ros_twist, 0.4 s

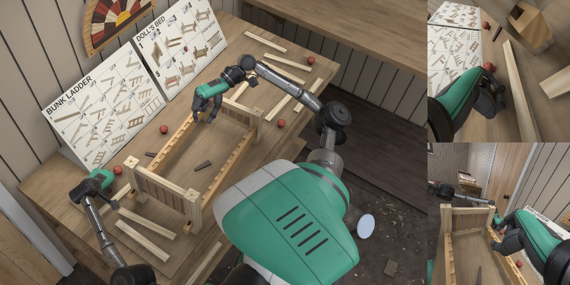R 466 -251 288, -8 52 -85, 59 71 38, 15, tips 15 25 124, 15 68 125, 6 43 74, -10 41 66, -21 39 59. L 693 34 9, 25 4 -97, -20 98 -1, 3, tips 18 -33 106, 18 -59 107, 7 -44 66, -10 -41 59, -22 -41 54. Base. Camera -45 387 1320, 34 -46 -82, -81 -59 0

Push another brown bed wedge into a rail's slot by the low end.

right_twist: {linear: {x: 0.031, y: -0.020, z: 0.018}, angular: {x: 0.29, y: 0.28, z: -0.28}}
right_gripper: {position: 0.015}
right_thumb: {thumb_x: 0.000, thumb_y: 0.000, thumb_z: 0.000}
right_index: {index_x: 0.000, index_y: 0.000, index_z: 0.000}
right_middle: {middle_x: 0.000, middle_y: 0.000, middle_z: 0.000}
right_ring: {ring_x: 0.000, ring_y: 0.000, ring_z: 0.000}
right_little: {little_x: 0.000, little_y: 0.000, little_z: 0.000}
left_twist: {linear: {x: -0.003, y: -0.008, z: 0.111}, angular: {x: 0.08, y: -0.13, z: -0.16}}
left_gripper: {position: 0.000}
left_thumb: {thumb_x: 0.000, thumb_y: 0.003, thumb_z: 0.001}
left_index: {index_x: -0.002, index_y: -0.001, index_z: 0.002}
left_middle: {middle_x: 0.000, middle_y: 0.000, middle_z: 0.000}
left_ring: {ring_x: 0.000, ring_y: 0.000, ring_z: 0.000}
left_little: {little_x: 0.000, little_y: -0.001, little_z: -0.003}
cmd_vel: {linear: {x: 0.000, y: 0.000}, angular: {z: 0.000}}
